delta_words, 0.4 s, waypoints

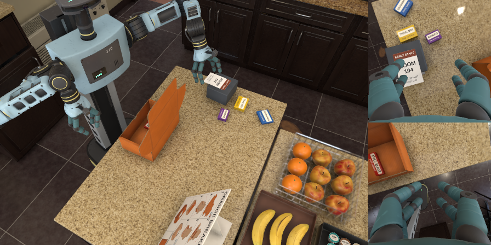R -368 825 603, 17 97 -17, -69 -1 -73, 30, tips 19 -23 131, 19 23 131, -19 22 131, -19 -23 131. L 98 852 906, 27 91 -32, -74 -1 -67, 95, tips 19 56 131, 19 -56 131, -19 -55 131, -19 56 131. Base. Camera 1883, -1 80 60, 100 1 0

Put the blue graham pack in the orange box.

R right 0 open 1i500500500m500501500r500500499 L right 147 down 32 near 71 tipnear 11 cw 6 tipright 9 open 1t500500500i500500500m500500500r500501500 B500500500
